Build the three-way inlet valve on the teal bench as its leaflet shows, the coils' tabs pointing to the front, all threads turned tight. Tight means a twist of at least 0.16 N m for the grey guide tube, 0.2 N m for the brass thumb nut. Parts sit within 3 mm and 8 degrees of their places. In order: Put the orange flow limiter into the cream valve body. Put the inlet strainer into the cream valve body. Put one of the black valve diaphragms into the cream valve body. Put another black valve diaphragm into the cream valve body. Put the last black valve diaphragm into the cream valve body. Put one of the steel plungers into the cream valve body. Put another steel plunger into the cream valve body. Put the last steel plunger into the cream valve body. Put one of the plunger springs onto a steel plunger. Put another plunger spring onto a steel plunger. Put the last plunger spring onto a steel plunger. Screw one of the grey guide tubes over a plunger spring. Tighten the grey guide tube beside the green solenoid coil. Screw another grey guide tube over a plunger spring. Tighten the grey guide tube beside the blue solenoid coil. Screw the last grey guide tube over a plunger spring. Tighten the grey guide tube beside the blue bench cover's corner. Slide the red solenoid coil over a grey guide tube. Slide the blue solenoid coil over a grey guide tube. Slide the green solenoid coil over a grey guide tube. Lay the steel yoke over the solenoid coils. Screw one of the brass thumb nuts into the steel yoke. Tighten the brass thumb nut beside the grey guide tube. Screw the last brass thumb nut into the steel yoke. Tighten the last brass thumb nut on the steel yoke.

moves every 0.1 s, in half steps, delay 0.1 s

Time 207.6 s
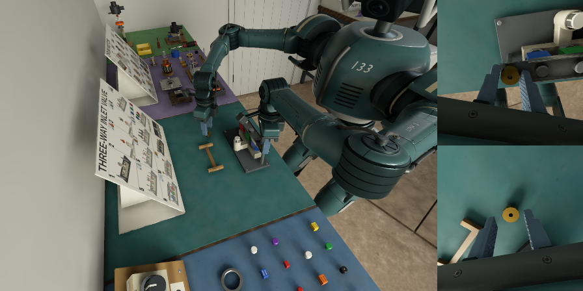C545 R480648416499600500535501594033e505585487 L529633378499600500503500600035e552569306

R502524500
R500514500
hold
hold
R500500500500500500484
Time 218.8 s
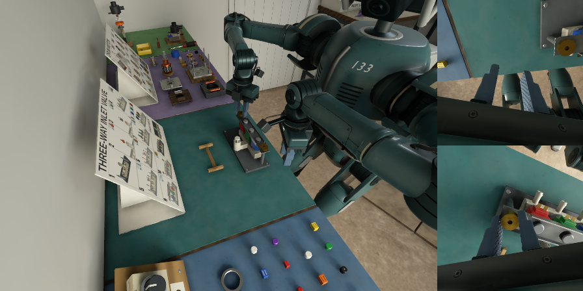C545 R514632422499600499568500426023e510577498 L540624358499600499503501600033e570564289

R500500500500614500500e500496500
R500500500500614500500
R500500500500614500500
R500500500500614500500
R500500500500614500500e500496500
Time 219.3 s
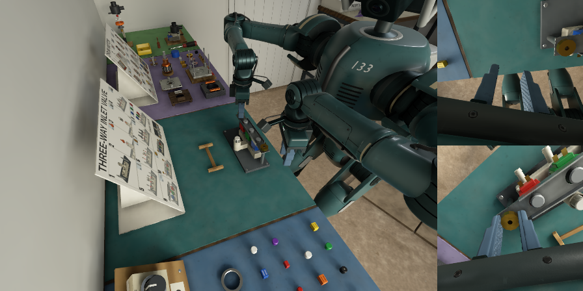C545 R514632422499600500473499404023e510577497 L540624358499600499503501600033e570564289

R500500500498614500500
R500500500498614500500
R500500500500600500510
R500500500500524500500
R500500500500440500500e500492498
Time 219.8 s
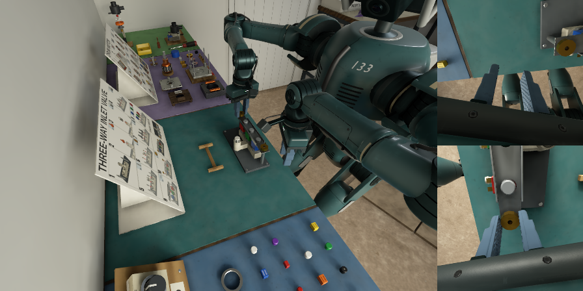C545 R514632422499600499413499450034e510577498 L540624358499600499503501600033e570564289

R500500500500396500500
R500500500500388500500
R500500500500388500500
R500500500500388500500
R500500500500386500500
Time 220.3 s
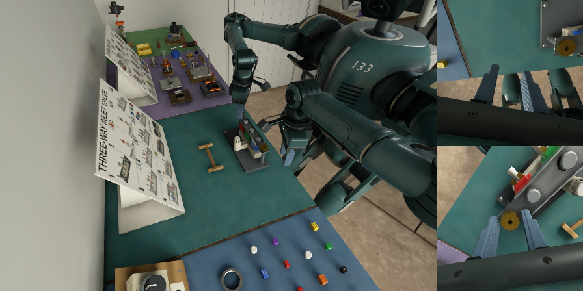C545 R514632422499600499492499400033e510577498 L540624358499600499503501600033e570564289

R500500500500386502500e500498498
R500500500500386502500
R500500500500386500500
R500500500500386500500
R500500500500386500500e502496502
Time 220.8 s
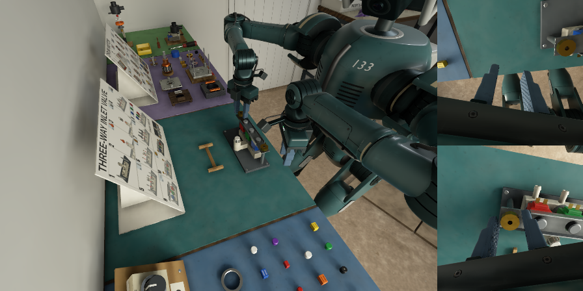C545 R514632422499600499581500441033e510577498 L540624358499600499503501600033e570563289

R500500500500386500500
R500500500502386500500
R500498500500388500500
R500500500500388500500
R500500500500386500500e500500500
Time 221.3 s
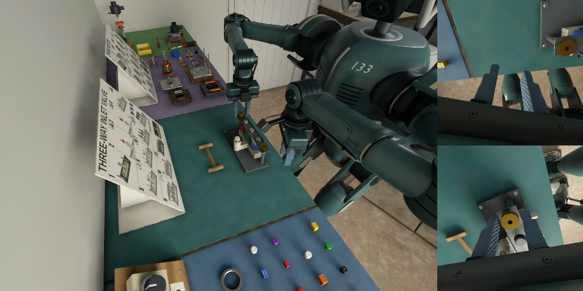C545 R514632422499600499593501537033e510578498 L540624358499600499503501600033e570564289

R500502500502386500500
R500502500500388500500
R500500500500386500500e500500498
R500498500500386500500
R500500500500386500500
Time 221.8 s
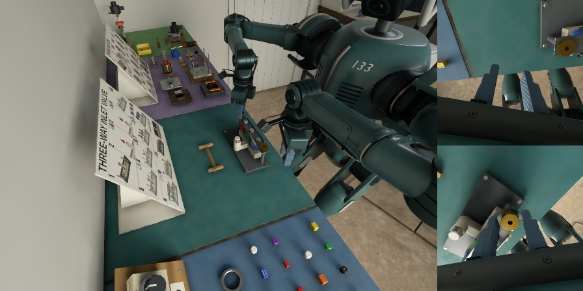C545 R514632422499600499516501599033e510577498 L540624358499600499503501600033e570563289

R500500500500388500500e500500498
R500500500500388500500
R500500500500386500500
R500500500500386500500
R500500500500386502500e500496500 Le502500500
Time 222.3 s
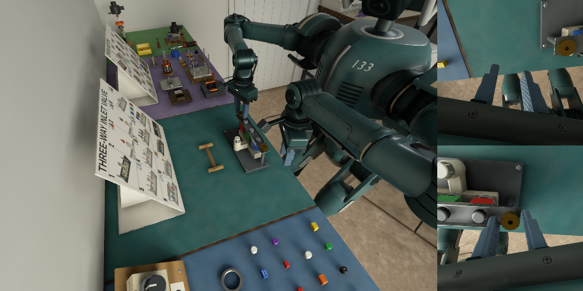C545 R514632422499600499425500567033e510578498 L540624358499600499503501600033e570563289

R500500500500394502500
R500500500502432500500
R500500500502474500500
R500500500500496500500
hold
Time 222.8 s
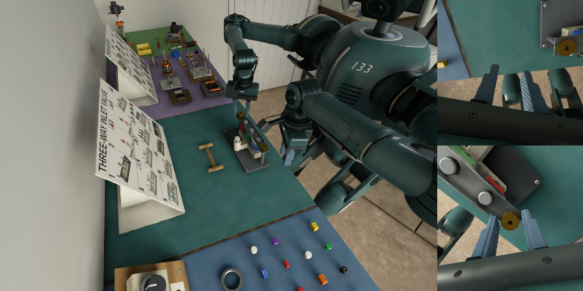C545 R514632422499600499402499522033e510578497 L540624358499600499503501600033e570563289

hold
R500500500500546500484
R500502500500590500500
R500502500500612500500e500498502
R500500500500612500500 Le501506496
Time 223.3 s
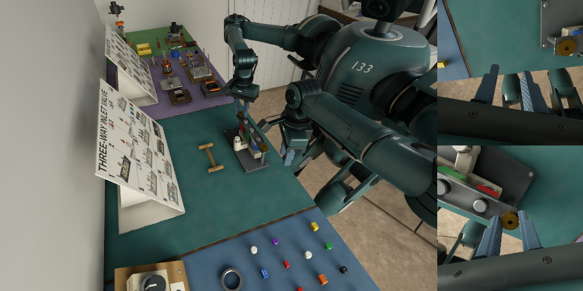C545 R514632422499600499425500567025e510578498 L540624358499600499503501600033e570563289

R500500500500614500500
R500500500498614500500
R500502500498612500490e502498502
R500502500500614500500
R500500500500614500500
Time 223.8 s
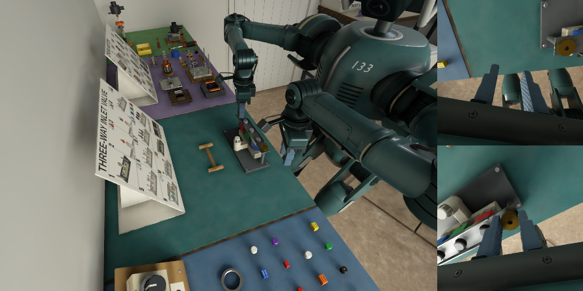C545 R514632422499600499517501599024e510577498 L540624358499600499503501600033e570564289

R500500500498614500500
R500500500498614500500e502494500
R500500500498614500500
R500500500500614500500
R500500500500614500500
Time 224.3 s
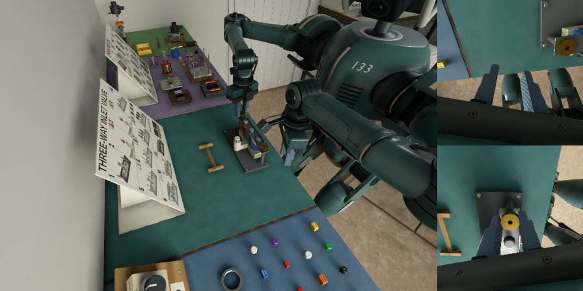C545 R514632422499600499593501538024e510577498 L540624358499600499503501600033e570564289

R500500500500614500500
R500500500500614500500e500498502
R500500500500614500500
R500500500500614500500
R500500500498612500500e502496500
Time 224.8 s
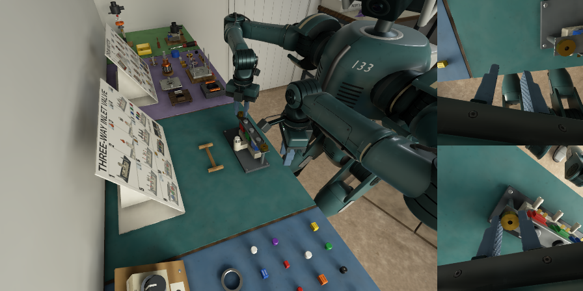C545 R514632422499600500581501441024e510577497 L540624358499600499503501600033e570564289

R500500500498612500500
R500500500500612500500
R500500500500614500500
R500500500500614500500e500498502
R500500500500614500500
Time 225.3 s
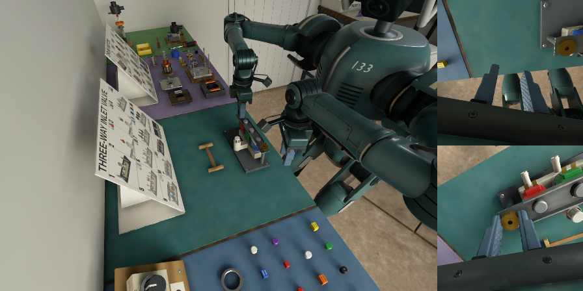C545 R514632422499600499493499400024e510577498 L540624358499600499503501600033e570564289

R500500500500614500500
R500500500500614500500e500498502
R500500500498612500500
R500500500498598500510
R500500500500524500509
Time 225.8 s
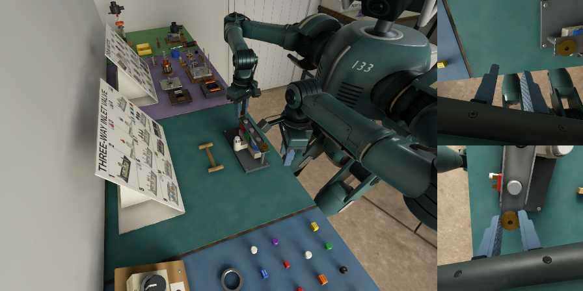C545 R514632422499600499413499450029e510577498 L540624358499600499503501600033e570564289

R500500500500442500500e500496498
R500500500500396500500
R500500500500386500500
R500500500500386500500
R500500500500388502500e500500498
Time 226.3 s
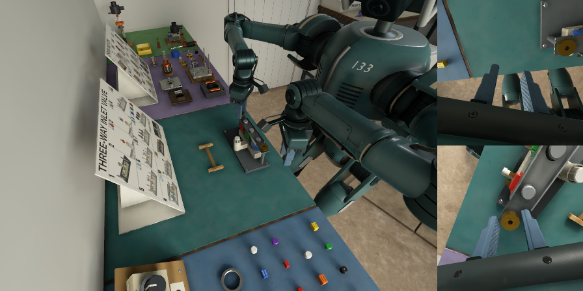C545 R514632422499600499473499404033e510577498 L540624358499600499503501600033e570564289

R500500500500386502500
R500500500500386500500
R500502500502388500500e498498498
R500500500500388500500
R500500500500388500500
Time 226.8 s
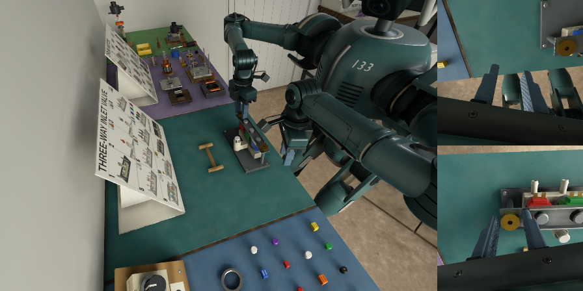C545 R514632422499600499567500426033e510577498 L540624358499600499503501600033e570563289

R500500500500386500500
R500500500500386500500
R500500500500386500500e502496500
R500500500500386500500
R500498500500386500500
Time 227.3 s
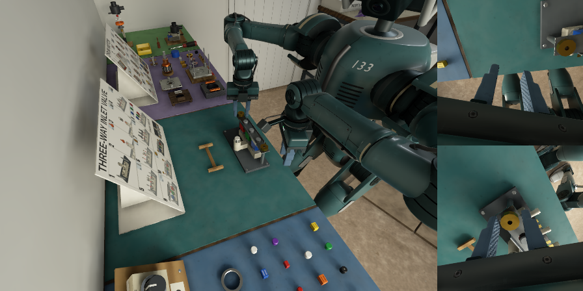C545 R514632422499600499598501518033e510577498 L540624358499600500503501600033e570564289

R500498500500386500500
R500502500500388500500e500498500
R500502500500386502500
R500500500500386502500
R500500500502386500500
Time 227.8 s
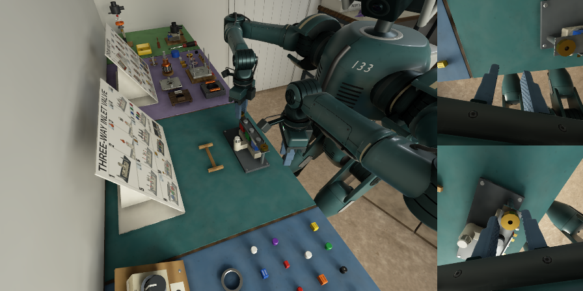C545 R514632422499600499536501593033e510577498 L540624358499600499503501600033e570564289

R500500500502388500500
R500500500500388500500e502496502
R500500502500388500500
R500500500500386500500
R500498500500386500500
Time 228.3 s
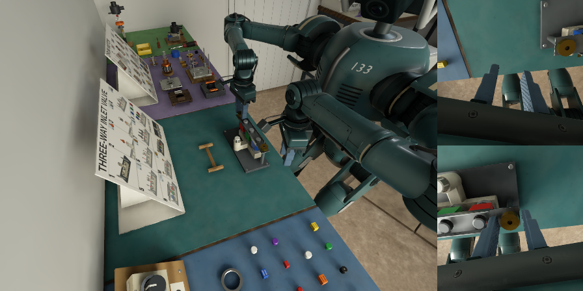C545 R514632422499600499441500580033e510578498 L540624358499600499503501600033e570564289

R500500500502386500500e498500500
R500500500502394500500
R500502500500432500500
R500502500500472500500
R500500500
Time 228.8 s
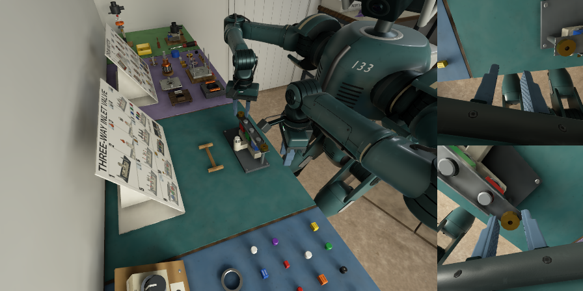C545 R514632422499600499402499522033e510578498 L540624358499600499503501600033e570564289

hold
R500500500500508500484
R500500500500546500500
R500500500500586500500e500496500
R500500500500608500500
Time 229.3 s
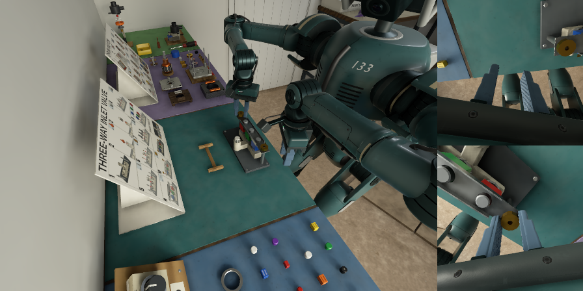C545 R514632422499600500413499550025e510578497 L540624358499600499503501600033e570564289

R500500500500614500500
R500500500498614500500e502498500
R500500500498614500490
R500500500500614500500
R500500500500612500500
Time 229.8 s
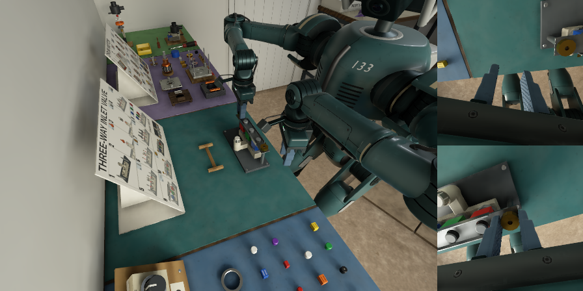C545 R514632422499600500496500600025e510578498 L540624358499600499503501600033e570564289

R500500500500614500500e500498500
R500500500500616500500
R500500500498614500500
R500500500498612500500e502498500
R500500500500612500500
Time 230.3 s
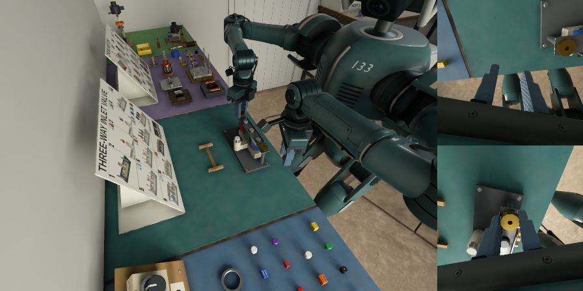C545 R514632422499600499583501555025e510578498 L540624358499600499503501600033e570564289

R500500500500612500500
R500500500500614500500e500498500
R500500500500614500500
R500500500500614500500
R500500500500614500500e500496500
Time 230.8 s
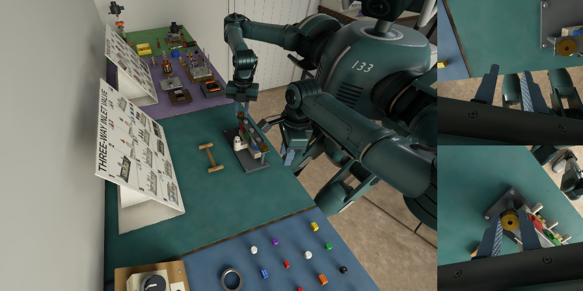C545 R514632422499600499587501450025e510577498 L540624358499600499503501600033e570564289

R500500500500614500500
R500500500500614500500
R500500500500614500500
R500500500500612500500
R500500500498614500500e502496500
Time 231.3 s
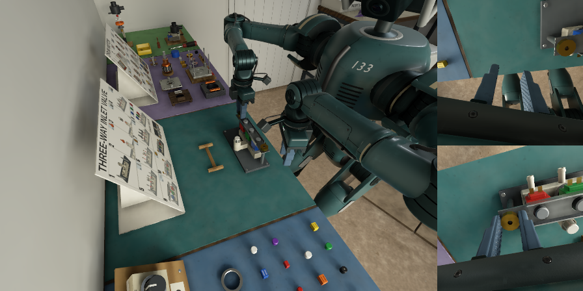C545 R514632422499600500513500401025e510578497 L540624358499600499503501600033e570564289

R500500500498614500500
R500500500500612500500
R500500500500612500500
R500500500500614500500e500494500
R500500500500600500510
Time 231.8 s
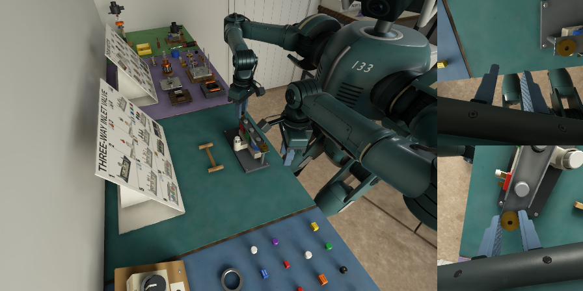C545 R514632422499600499423499437025e510577498 L540624358499600499503501600033e570564289

R500500500500524500508
R500500500500440500500
R500500500500396500500
R500500500500388500500
R500500500500388500500e500498498
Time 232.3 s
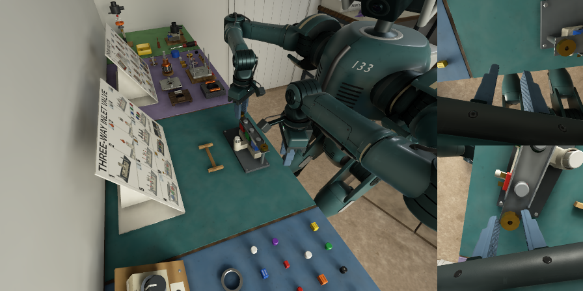C545 R514632422499600499454499411033e510577498 L540624358499600499503501600033e570564289

R500500500500386500500
R500498500500388500500
R500500500500386500500
R500500500500388502500e500498498
R500500500500386502500
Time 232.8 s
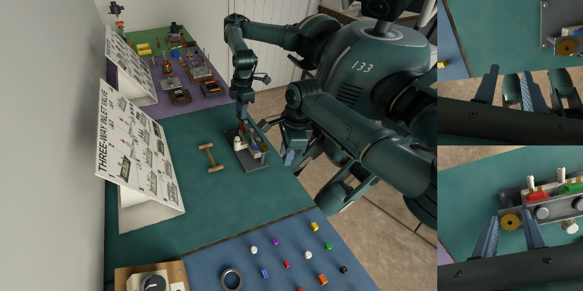C545 R514632422499600499551500414033e510577498 L540624358499600499503501600033e570564289

R500500500500388500500
R500500500500386500500
R500500500500386500500e500496500 Le500500502
R500500500502388500500
R500500500502388500500
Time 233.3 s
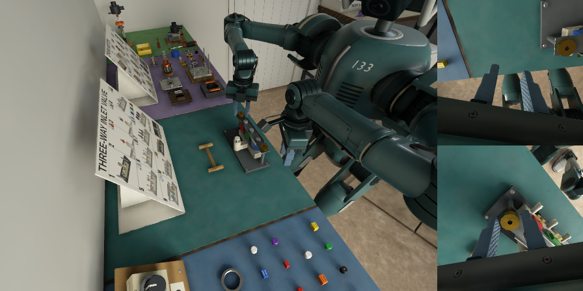C545 R514632422499600499600501498033e510577498 L540624358499600499503501600033e570564289

R500500500500386500500
R500500500500386500500
R500500500500388500500e501496504
R500500500500388500500
R500500500500386500500
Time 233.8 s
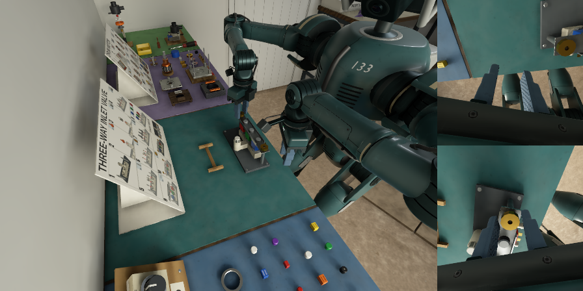C545 R514632422499600499555501584033e510577498 L540624358499600499503501600033e570564289

R500500500500386500500
R500500500502388500500e498500500
R500500500502388500500
R500500500500388500500
R500500500500386500500e501496504
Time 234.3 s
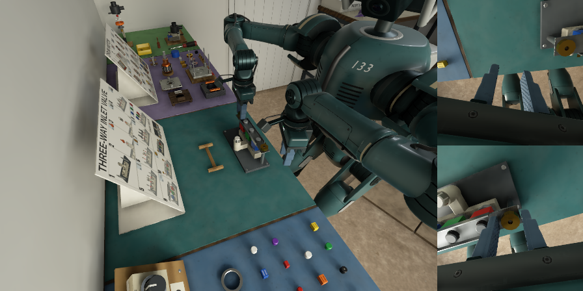C545 R514632422499600499458500591033e510578498 L540624358499600499503501600033e570564289

R500500502500388500500
R500500500500386500500
R500500500500394500500
R500500500500432502500
hold
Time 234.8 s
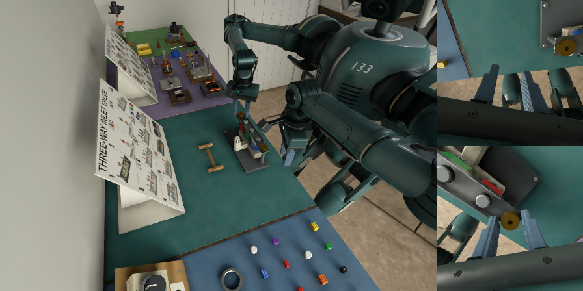C545 R514632422499600499403499524033e510578498 L540624358499600499503501600033e570564289

R500500500500496500500
hold
hold
R500500500500546500485
R500500500500592500500e500494500
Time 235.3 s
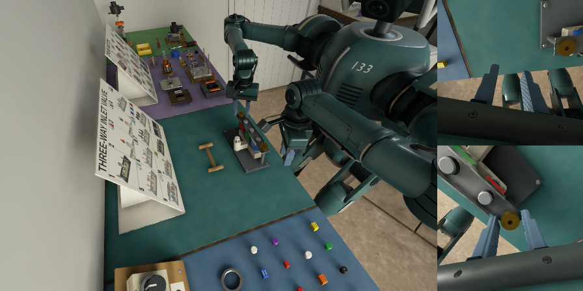C545 R514632422499600499405499533029e510578498 L540624358499600499503501600033e570564289

R500500500500614500500
R500500500500618500500
R500500500500618500500
R500500500500618500500e500494502
R500500500498616500490
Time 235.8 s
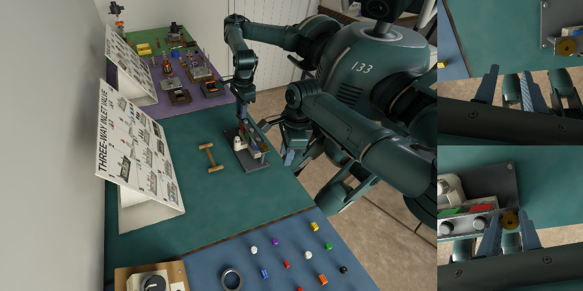C545 R514632422499600500480500598025e510577497 L540624358499600499503501600033e570564289

R500500500498610500500
R500500500498586500500
R500500500500558500500
R500500500500544500500
R500500500500540500500
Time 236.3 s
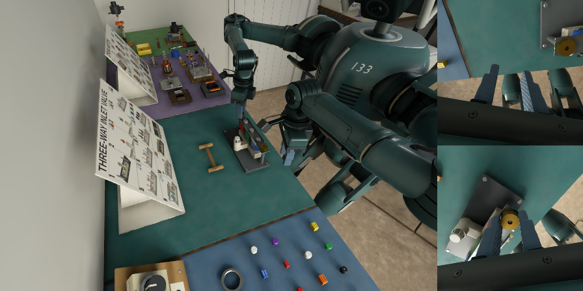C545 R514632422499600499547501588025e510578498 L540624358499600499503501600033e570564289

R500500500500538500500
R500500500500538500500
R500500500500540500500
R500500500500538500500
R500500500498538500500e502496502
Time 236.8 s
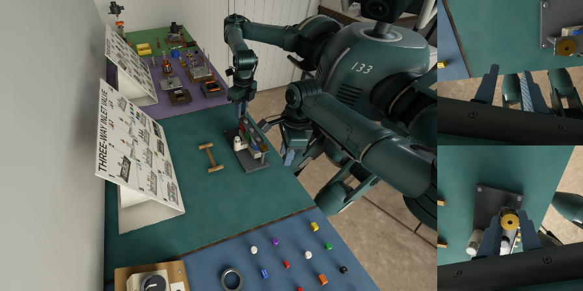C545 R514632422499600500574501567024e510578497 L540624358499600499503501600033e570564289

R500500500498538500500
R500500500500538500500
R500500500500530500510
R500500500500480500500
R500500500500424500500
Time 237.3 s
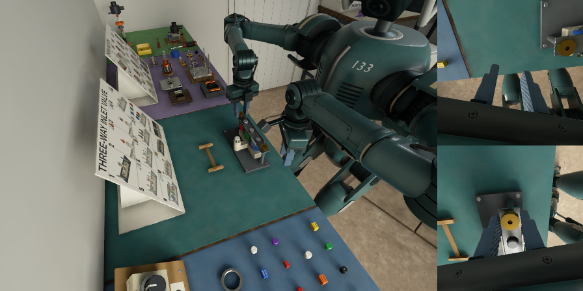C545 R514632422499600499586501552034e510578498 L540624358499600499503501600033e570564289

R500500500500394500500e500498498
R500500500500390500500
R500500500502388500500
R500500500502388500500
R500500500500390500500e502496500
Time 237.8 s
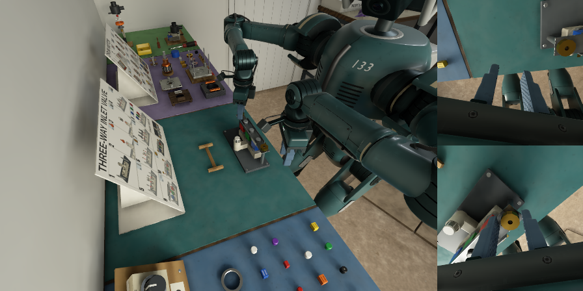C545 R514632422499600500506500600034e510578497 L540624358499600499503501600033e570563289

R500500500500388500500
R500500502500388500500
R500500500500388500500
R500500500500390500500
R500500500502396500500e498494498
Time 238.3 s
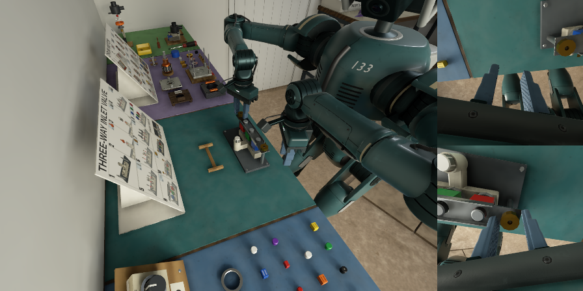C545 R514632422499600499419500559034e510578498 L540624358499600499503501600033e570564289

R500500500502432500500
hold
hold
hold
R500500500498532500483
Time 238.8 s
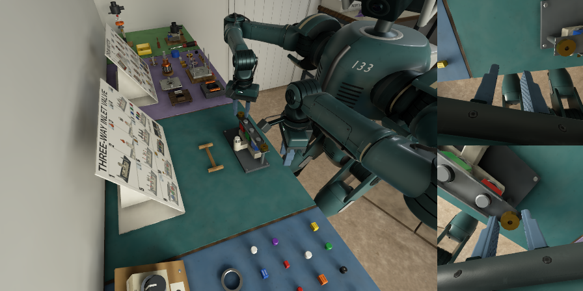C545 R514632422499600500405499533034e510577497 L540624358499600499503501600033e570564289

R500500500498564500500
R500500500500580500500
R500500500500582500500
R500500500500582500500
R500500500500578500500e500492498
